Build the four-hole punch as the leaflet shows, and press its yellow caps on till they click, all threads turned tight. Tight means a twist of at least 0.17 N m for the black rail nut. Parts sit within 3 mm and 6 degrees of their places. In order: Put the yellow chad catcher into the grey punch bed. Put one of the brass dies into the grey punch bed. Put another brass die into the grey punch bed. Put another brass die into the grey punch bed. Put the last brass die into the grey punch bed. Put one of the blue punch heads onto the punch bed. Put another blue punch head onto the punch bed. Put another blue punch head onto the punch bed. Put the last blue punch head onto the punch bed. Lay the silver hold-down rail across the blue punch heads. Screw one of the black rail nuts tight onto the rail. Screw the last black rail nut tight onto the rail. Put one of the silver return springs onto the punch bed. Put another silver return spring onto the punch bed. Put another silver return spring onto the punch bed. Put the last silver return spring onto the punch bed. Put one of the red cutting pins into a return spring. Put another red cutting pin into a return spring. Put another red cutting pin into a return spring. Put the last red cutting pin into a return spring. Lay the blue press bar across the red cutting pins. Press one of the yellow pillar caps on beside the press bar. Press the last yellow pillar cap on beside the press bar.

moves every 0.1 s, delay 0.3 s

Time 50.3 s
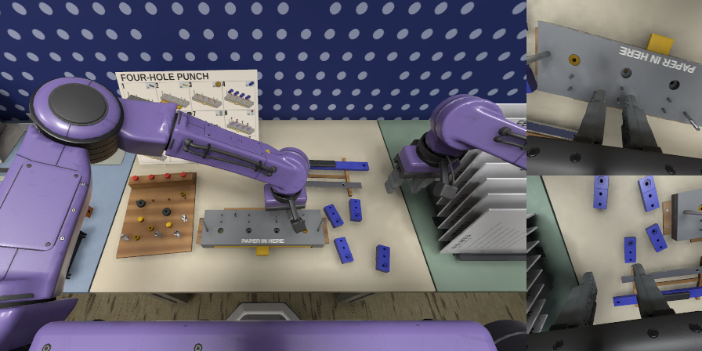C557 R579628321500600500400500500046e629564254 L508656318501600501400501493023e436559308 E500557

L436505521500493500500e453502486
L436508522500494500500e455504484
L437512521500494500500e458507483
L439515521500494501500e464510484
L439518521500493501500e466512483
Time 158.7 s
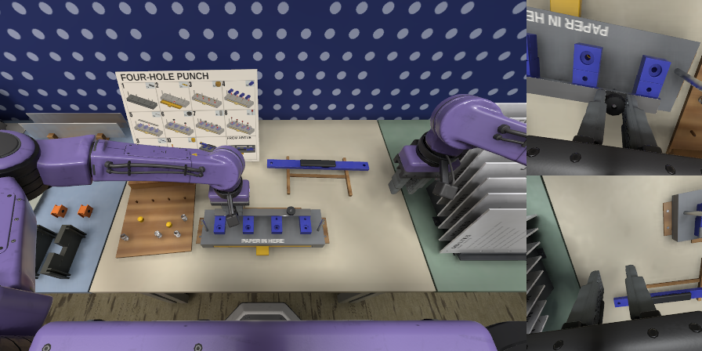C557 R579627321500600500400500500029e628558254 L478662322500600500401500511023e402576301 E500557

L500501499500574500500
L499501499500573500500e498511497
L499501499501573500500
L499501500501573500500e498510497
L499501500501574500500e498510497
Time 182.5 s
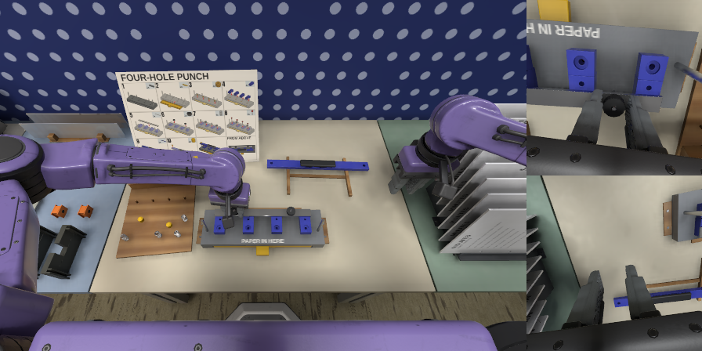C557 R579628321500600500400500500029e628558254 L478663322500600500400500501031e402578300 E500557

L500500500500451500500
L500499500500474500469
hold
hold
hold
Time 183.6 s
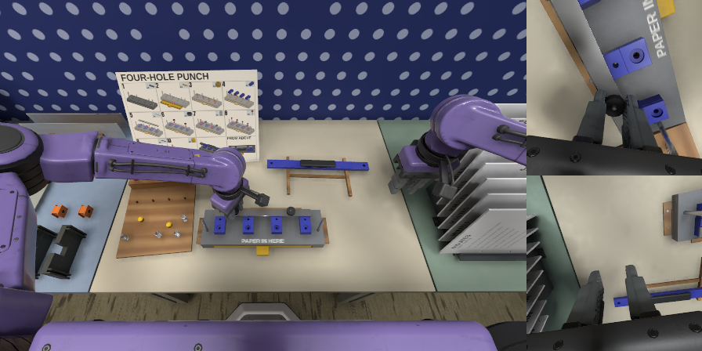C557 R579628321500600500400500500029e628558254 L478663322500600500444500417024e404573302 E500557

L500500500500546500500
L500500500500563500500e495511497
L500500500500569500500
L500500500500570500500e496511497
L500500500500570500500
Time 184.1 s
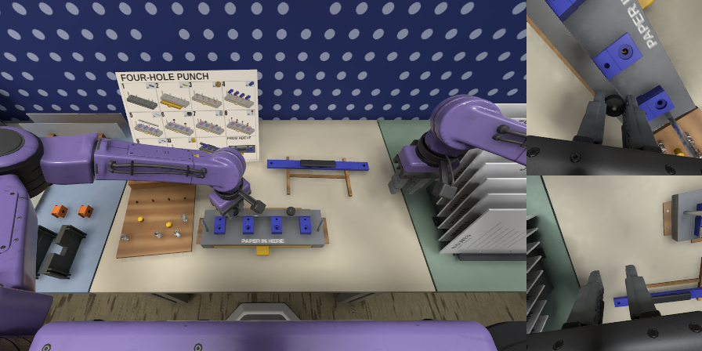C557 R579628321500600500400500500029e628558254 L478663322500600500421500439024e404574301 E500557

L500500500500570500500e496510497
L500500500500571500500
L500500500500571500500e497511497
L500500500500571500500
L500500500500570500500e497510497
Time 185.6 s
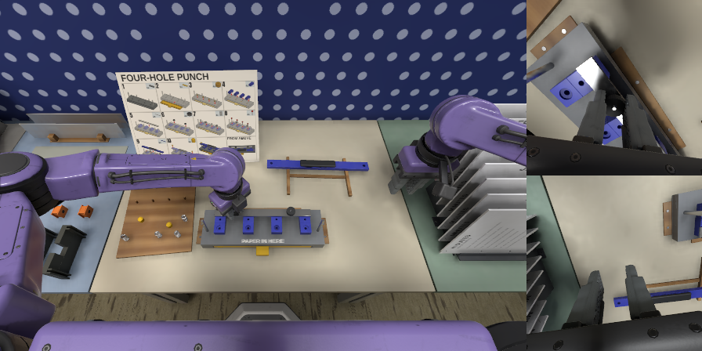C557 R579628321500600500400500500029e628558254 L478663322500600499579500561024e400585298 E500557

L500500500501525500500
hold
hold
L500500500500500500500
L500500500500504500500
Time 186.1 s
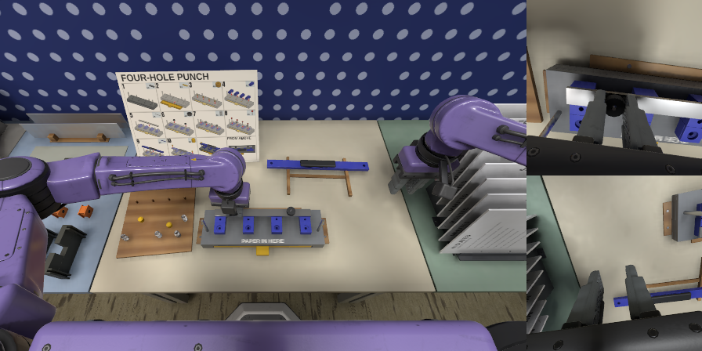C557 R579628321500600500400500500029e628558254 L478663322500600500600500493024e400587298 E500557

L500500500500524500500e499505498
L500500500500547500500
L500500500500565500500e499508497
L500500500500572500500
L500500500500574500500e499508497
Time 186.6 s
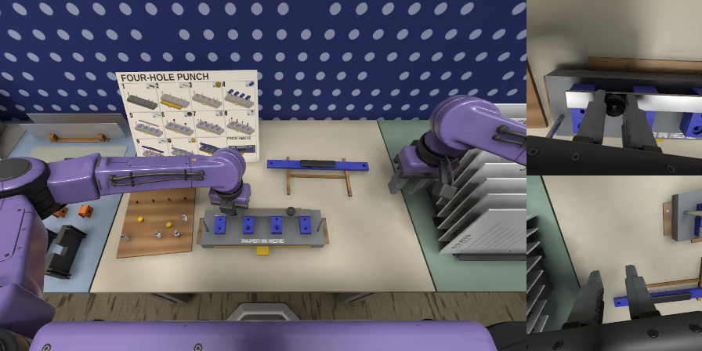C557 R579628321500600500400500500029e628558254 L478663322500600500598500478024e400587298 E500557

L500500500500570500500
L500500500500550500500
hold
L499500500500510500500
hold
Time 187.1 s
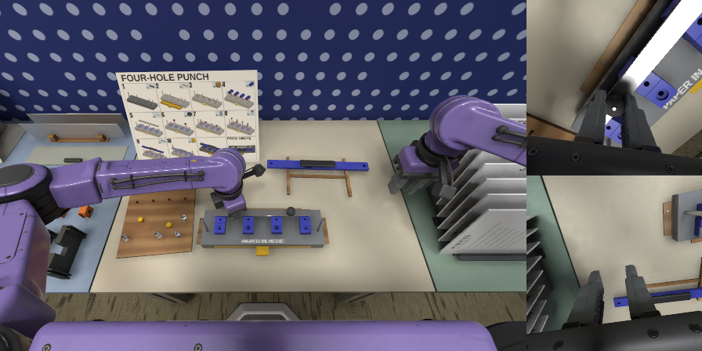C557 R579628321500600500400500500029e628558254 L478664322500600500527500404022e400590297 E500557

hold
hold
L500500500500501500510
L500500500500501500509
hold
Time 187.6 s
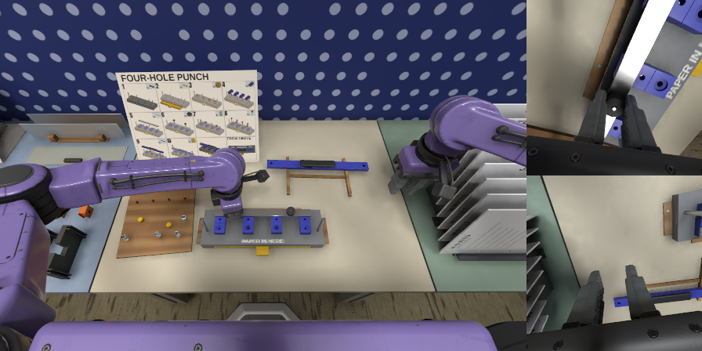C557 R579628321500600500400500500029e628558254 L478664322500600500520500402022e400590297 E500557

hold
L500499500e500503499
L500491499e498500499
L499482499500499500500
L496475500500489500500
L493475500500477500500
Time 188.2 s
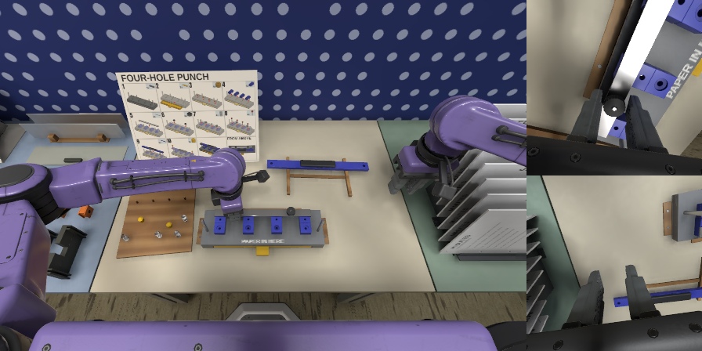C557 R579628321500600500400500500029e628558254 L478664322500600500519500402031e400590296 E500557

L488480500500460500500e490484497
L484486500500447500490e487487494
L481491500500439500500e487487493
L480492500500435500500e486487492
L480492500499434500500e487486492
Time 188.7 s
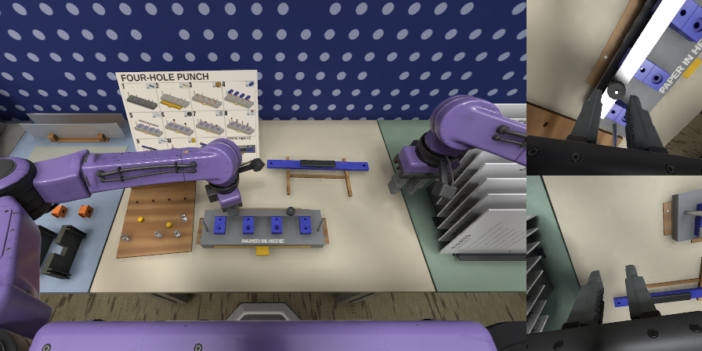C557 R579628321500600500400500500029e628558254 L475654322500600500548500412031e396584295 E500557

L481492500499434500500e486487491
L481492501500434500500e487486491
L480493500500434500500e487486490
L480493500500434500500e488487490
L480495500499434500500e487488489
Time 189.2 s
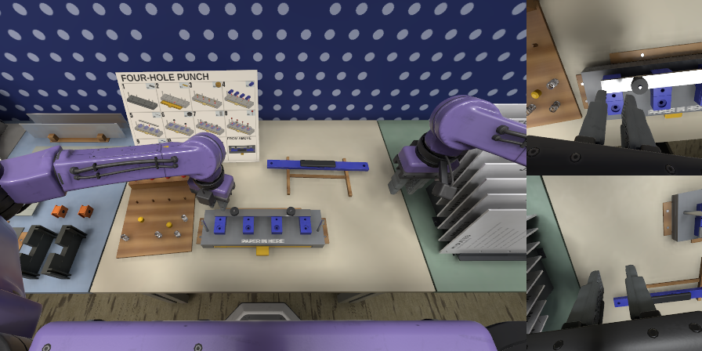C557 R579628321500600500400500500029e628558254 L467651322500600500599500489021e389579292 E500557

L480497500500434500500e487491488
L480500500500434500500e489491489
L481506500500434500500e491495490
L480512501499434500500e491499490
L480518500499434500500e491502490
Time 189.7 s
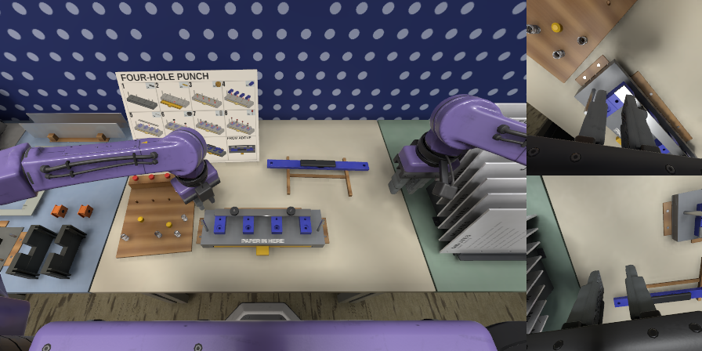C557 R579628321500600500400500500029e628558254 L459648322500600500572500570021e385574288 E500557

L480521500500434500500e493504491
L480523500500434500500e493505491
L480523500500434500500e494504492
L480524500500435500500e495504493
L481523500500436500500e495504493
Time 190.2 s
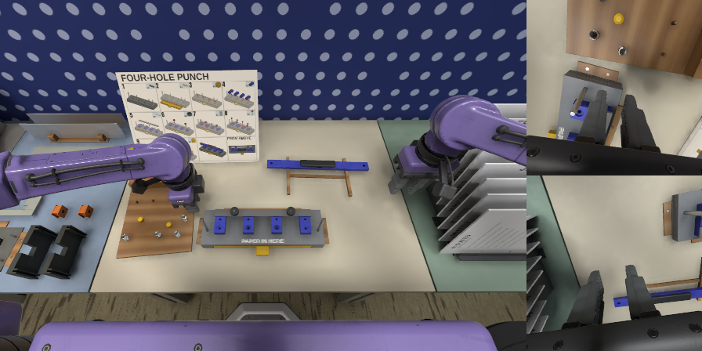C557 R579628321500600500400500500029e628558254 L450655322500600500472500596021e380574282 E500557

L482522500500440500500e495505493
L484520500500446500500e496506494
L488515500500459500500
L492510500500471500500
L495505500500484500500
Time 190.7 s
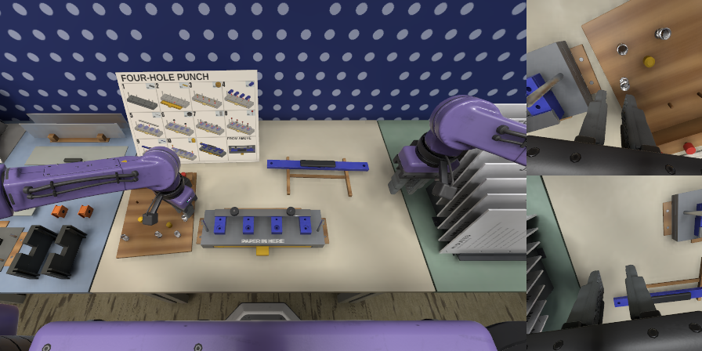C557 R579628321500600500400500500029e628558254 L442664323500600500409500542021e378576280 E500557

hold
hold
hold
L501508500
L501515499
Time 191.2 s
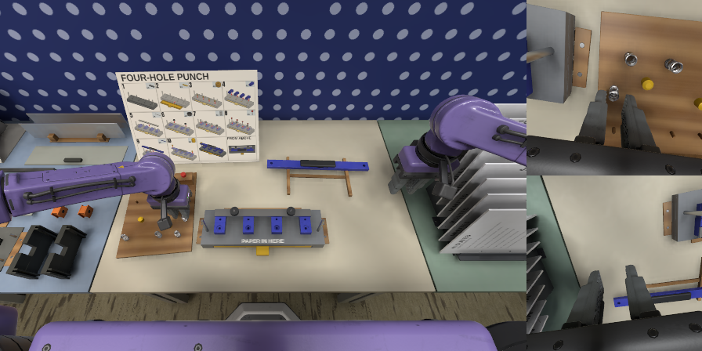C557 R579628321500600500400500500029e628558254 L439668323500600500400500500021e377577279 E500557

L501520499
L500518499
L499513499
L500506500
hold
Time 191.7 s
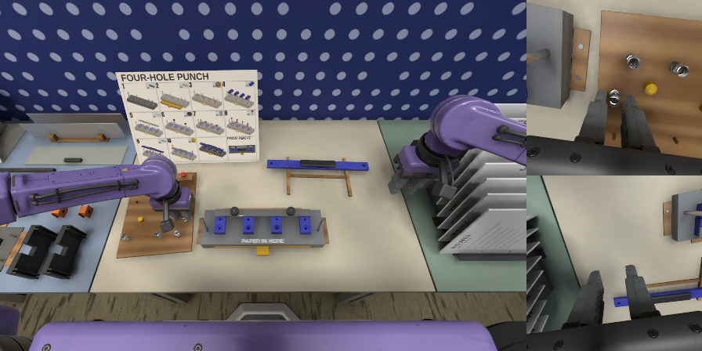C557 R579628321500600500400500500029e628558254 L439673323500600500400500500021e379578280 E500557

L500500500
hold
L500500500500500500479
hold
hold
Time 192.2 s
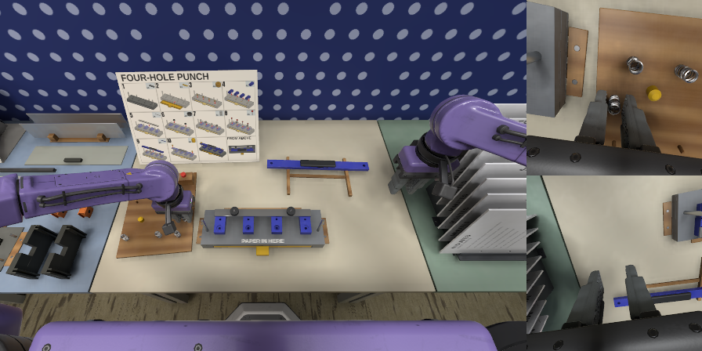C557 R579628321500600500400500500029e628558254 L439675322500600500400500501021e379579281 E500557

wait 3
L500490500
L502480499
L513471498e499491500
L527468496e504491507
L542466495
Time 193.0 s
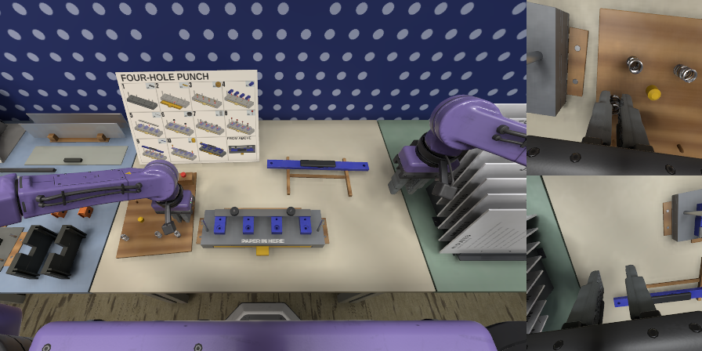C557 R579628321500600500400500500029e628558254 L439674322500600500400500501013e379579280 E500557

L552466494500500500500
L558469493e530488532
L561474492e535490534
L564483492e544492536
L565491491e548496535
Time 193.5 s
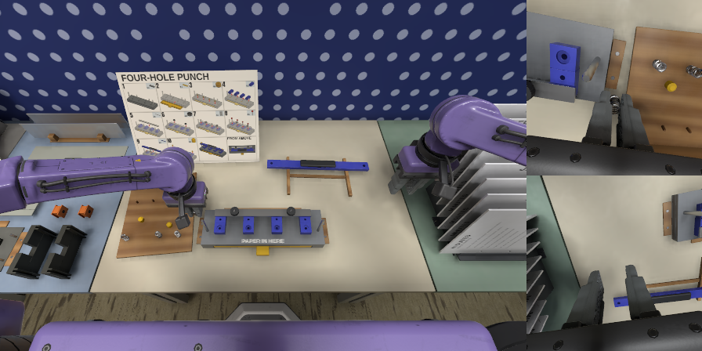C557 R579628321500600500400500500029e628558254 L453660321500600500400500500013e382574285 E500557

L567498492e554501534
L567501492e557503529
L567503492e561505525
L567504491e562506520
L568504491e561508515
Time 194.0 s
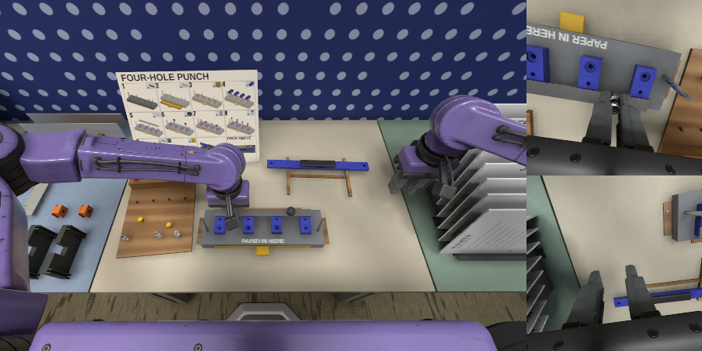C557 R579628321500600500400500500029e628558254 L481654317499600500400499500013e401571300 E500557

L567505491e561510510
L566504492e561510505
L562504493e558509501
L551503494e549506498
L537503495e534507497
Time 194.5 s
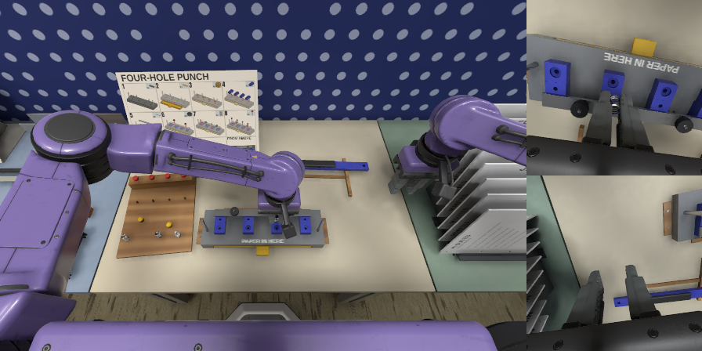C557 R579628321500600500400500500029e628558254 L509656313499600500400499500013e428574308 E500557

L521501498
hold
hold
hold
hold
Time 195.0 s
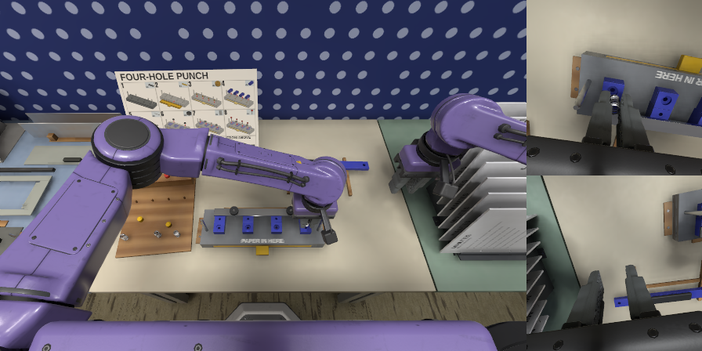C557 R579627321500600500400500500029e628558254 L527656311500600500400500500013e447576308 E500557

L500506499
L500511499
L500515499
L500514500
L500512500
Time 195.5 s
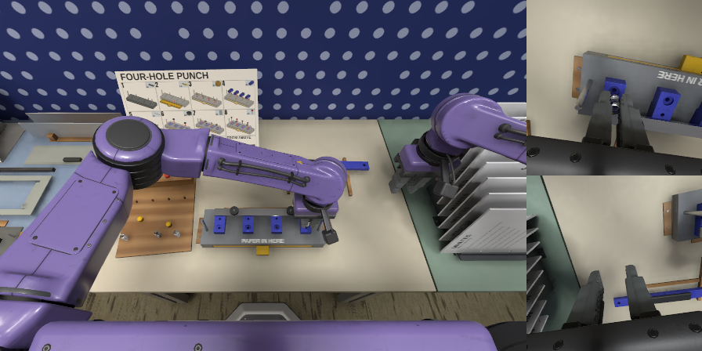C557 R579627321500600500400500500029e628558254 L528657311500600500400500500013e447576308 E500557

L500509500
hold
hold
hold
hold
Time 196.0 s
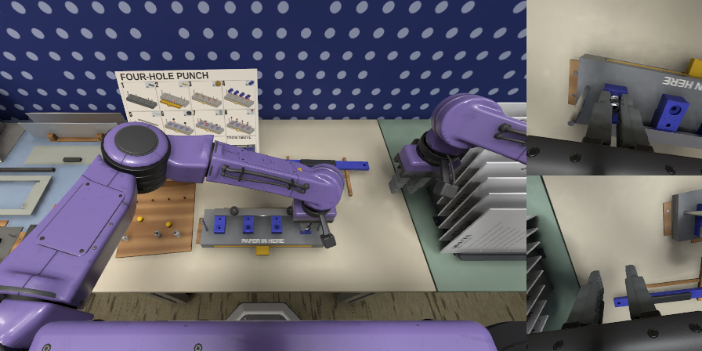C557 R579627321500600500400500500029e628558254 L528663311500600500400500501013e449579307 E500557

L500500500500500500510
L500500500500500500508
hold
hold
L500495500
L500486500e497493501
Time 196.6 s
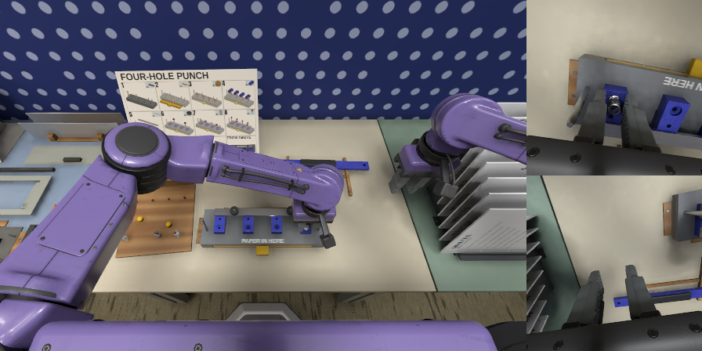C557 R579627321500600500400500500029e628558254 L528663311500600500400500501021e449579307 E500557

L493478500e489490502
L481475500
L465477499
L449483499e451483503
L439488499e441487500
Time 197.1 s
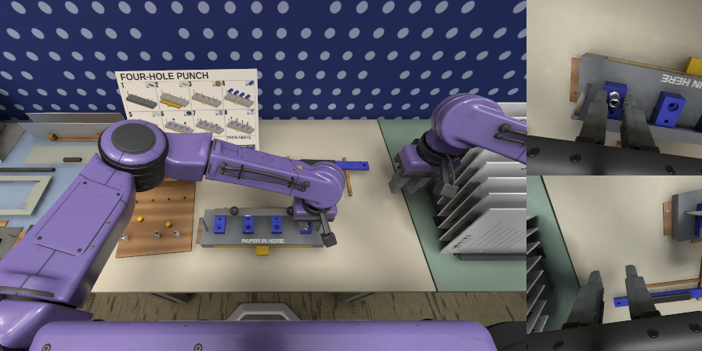C557 R579627321500600500400500500029e628558254 L527659311500600500400500500021e448578308 E500557

L434490499e435490494
L433491499e435490489
L432490499e435489483
Re500500500 L433490499e436489478
L433490499e436492472
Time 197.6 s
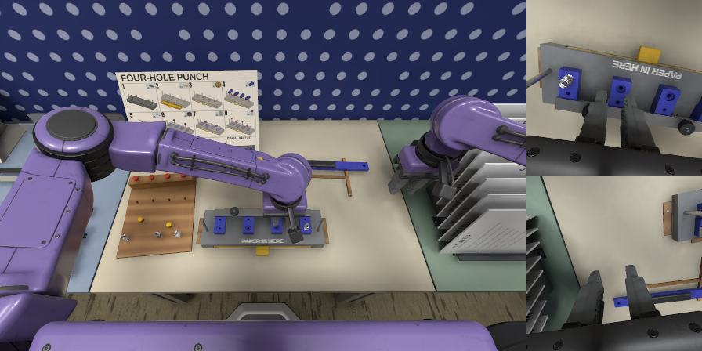C557 R579628321500600500400500500029e628558254 L504652311501600501400501501021e421571307 E500557

L432491499e440492467
L432493498e441497461
L432496499e442498455
L432500499e448504451
L435511499e455509451
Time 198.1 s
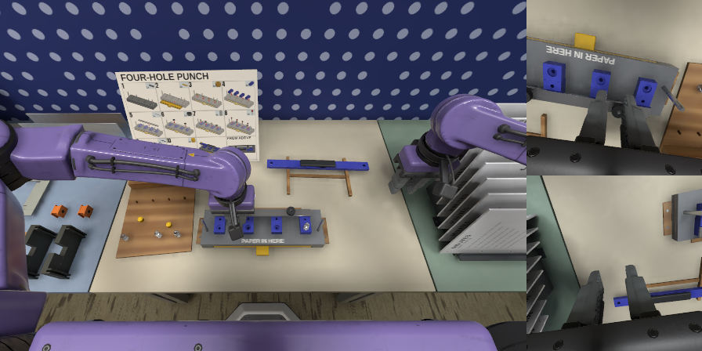C557 R579628321500600500400500500029e628558254 L479648311501600500400501500021e399568299 E500557

L441525499e463515455
L449539498
L456547499
L465545499
L473537499
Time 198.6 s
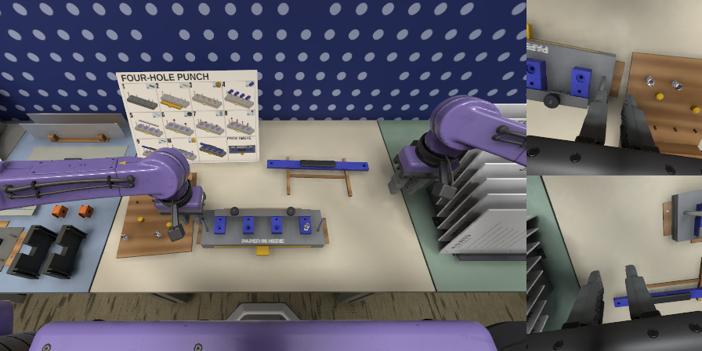C557 R579628321500600500400500500029e628558254 L451650311501600500400501501021e377570279 E500557

L483524500
L491512500
hold
hold
hold
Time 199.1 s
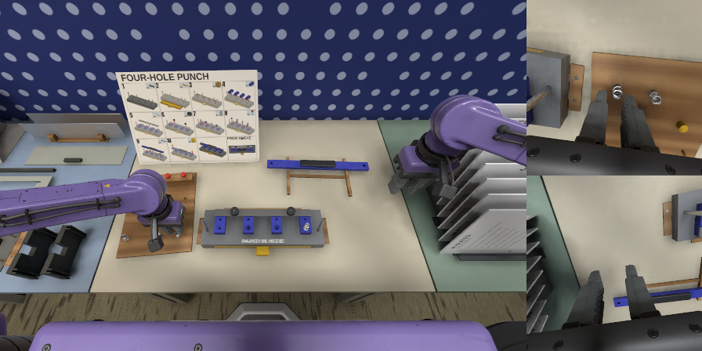C557 R579628321500600500400500500029e628558254 L436668310500600500400500501021e372576270 E500557

L501507500
L501515499
L501520499
L500519499
L500512500
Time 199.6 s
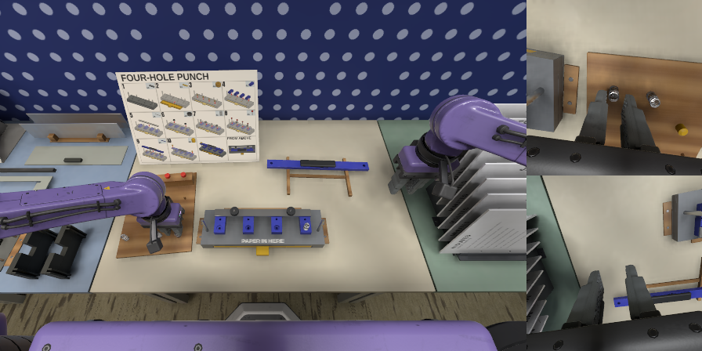C557 R579628321500600500400500500029e628558254 L436669310500600500400500500021e372576270 E500557

hold
hold
hold
L500500500500500500479
hold
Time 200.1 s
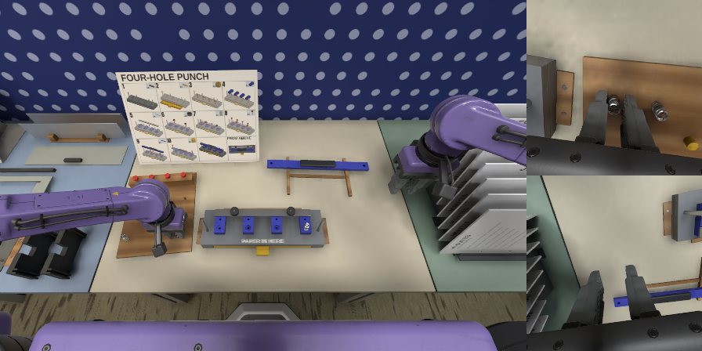C557 R579628321500600500400500500029e628558254 L436675310500600500400500501021e374578273 E500557

hold
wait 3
L501490500
L503479500e496495494
L513464500e498491498
L524454500e503489506
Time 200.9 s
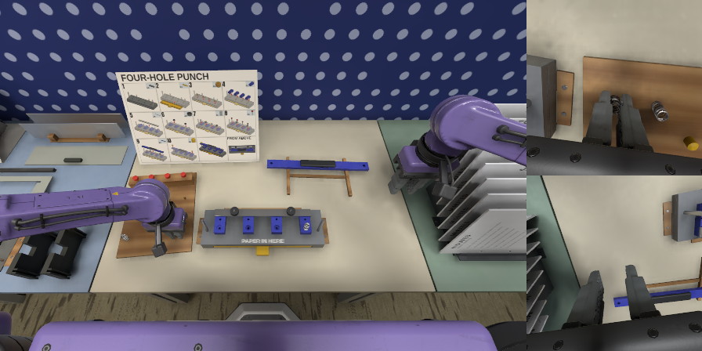C557 R579628321500600500400500500029e628558254 L436675310500600500400500501012e373578273 E500557

L533447500
L537445501
L543452501
L550463501e529481538
L558481501e540490546
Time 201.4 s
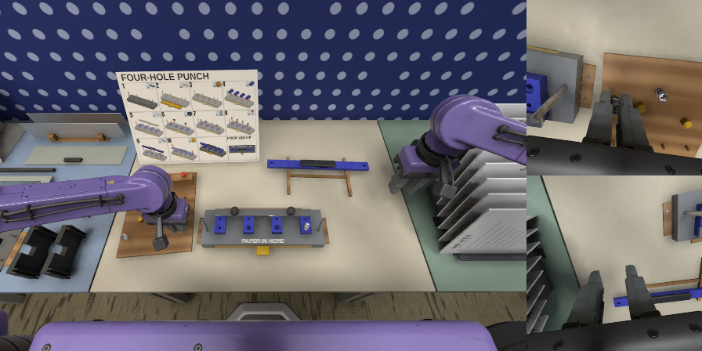C557 R579628321500600500400500500029e628558254 L444658310500600500400500500012e375572275 E500557

L563497501e549495549
L566509501e554502547
L567514502e560506543
L567517501e562512537
L567517501e563513531
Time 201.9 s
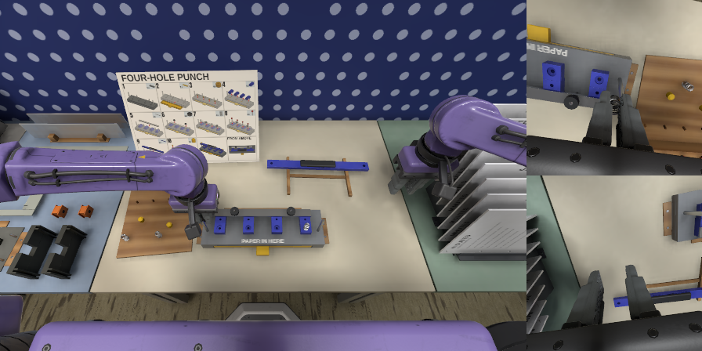C557 R579628321500600500400500500029e628558255 L464647311499600500400499500012e387567290 E500557

L566517500e562513525
L563515501e561514518
L551513501e548514511
L538509501
L521505501
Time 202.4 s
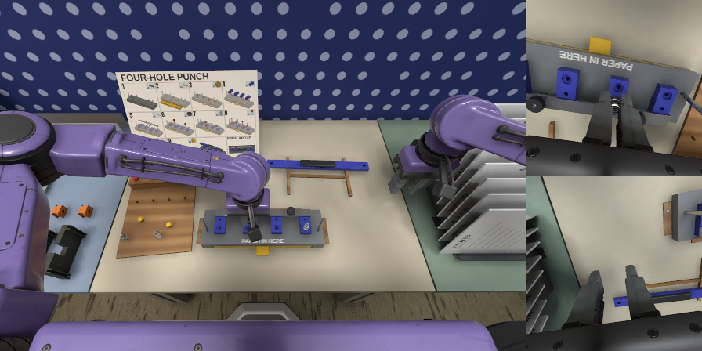C557 R579628321500600500400500500029e628558254 L492653311499600499400499500012e414571305 E500557

hold
hold
hold
hold
L500506500
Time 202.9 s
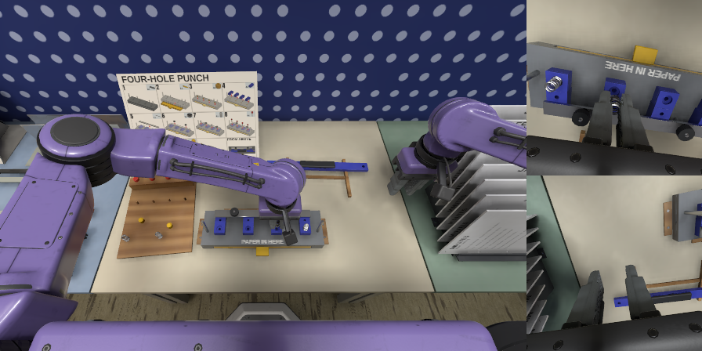C557 R579629321500600500400500500029e628558255 L508658311500600500400500501012e428576308 E500557

L499511499
L499515499
L499514499
L500512500
L500509500
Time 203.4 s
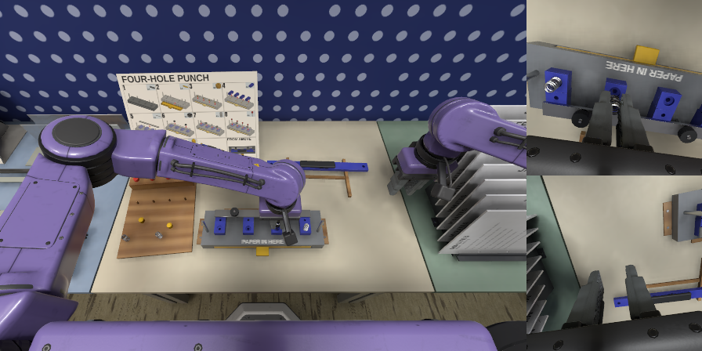C557 R579629321500600500400500500029e628558255 L508660311500600500400500500012e429576308 E500557

L500506500
hold
hold
hold
L500500500500500500510
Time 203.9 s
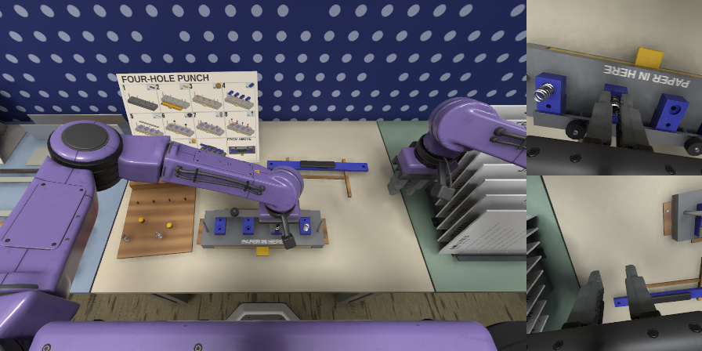C557 R579629321500600500400500500029e628558255 L507665311500600500400500501012e429579308 E500557

L500500500500500500509
hold
hold
L500498500
L500491500e498498500
L497482500e494492500
